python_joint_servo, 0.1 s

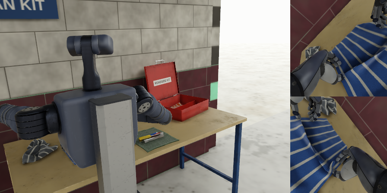R joints 32 51 -47 104 47 -57 17, 531 -235 26, -3 -2 -100, 90 43 -4, 30, tips 15 24 124, 21 69 126, 4 70 125, -13 70 122, -28 72 109. L joints 86 14 -118 96 41 -60 98, 530 -10 27, -3 0 -100, -99 14 3, 30, tips 15 -24 124, 21 -69 125, 4 -69 125, -13 -70 121, -27 -72 110. Torso joints 730. Base. Camera -813 329 697, 80 -54 -25, -56 -82 -4
right.servo_j([0.560, 0.888, -0.817, 1.810, 0.826, -0.994, 0.289])
right.gripper.move(0.030)
right.move_thumb(0.015, 0.024, 0.124)
right.move_index(0.021, 0.069, 0.126)
right.move_middle(0.004, 0.070, 0.125)
right.move_ring(-0.013, 0.070, 0.122)
right.move_little(-0.028, 0.072, 0.109)
left.servo_j([1.492, 0.244, -2.062, 1.678, 0.717, -1.046, 1.707])
left.gripper.move(0.030)
left.move_thumb(0.015, -0.024, 0.124)
left.move_index(0.021, -0.069, 0.125)
left.move_middle(0.004, -0.069, 0.125)
left.move_ring(-0.013, -0.070, 0.121)
left.move_little(-0.027, -0.072, 0.110)
torso.move(0.730)
base.move(0.000, 0.000, 0.000)

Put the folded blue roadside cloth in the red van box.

right.servo_j([0.549, 0.882, -0.806, 1.800, 0.793, -0.968, 0.316])
right.move_index(0.021, 0.070, 0.125)
right.move_little(-0.027, 0.071, 0.109)
left.servo_j([1.485, 0.244, -2.061, 1.663, 0.679, -1.042, 1.717])
left.move_middle(0.004, -0.070, 0.125)
left.move_ring(-0.013, -0.069, 0.121)
